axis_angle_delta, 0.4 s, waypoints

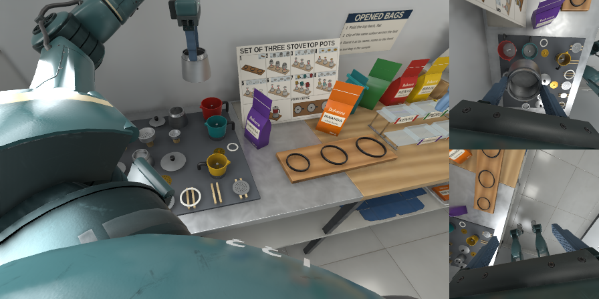R 478 -54 376, 0 0 -100, 0 -100 0, 110. L 434 524 321, 2 0 -100, -69 -72 -1, 67. Base. Head 45 47. Camera 86 57 534, 48 48 -73, 71 -71 0

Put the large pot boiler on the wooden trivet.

right position: 0.0 0.0 0.0; rotation: 0.93 0.32 0.16 0.1
left position: 4.6 -5.0 2.1; rotation: -0.10 -0.04 0.99 2.7; gripper: 5.7
base: 0.0 0.0 0.0
